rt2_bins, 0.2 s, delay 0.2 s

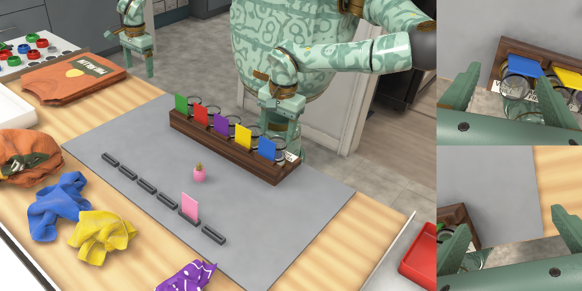R 350 -343 1040, 0 1 -100, -2 -100 -1, 95. L 339 194 1035, 0 0 -100, 5 -100 0, 66. Base. Camera 1089 627 1646, -61 -51 -61, -65 76 2

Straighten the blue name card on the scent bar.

0 128 128 128 128 128 128 35 134 162 130 127 128 123 67 128 128 128
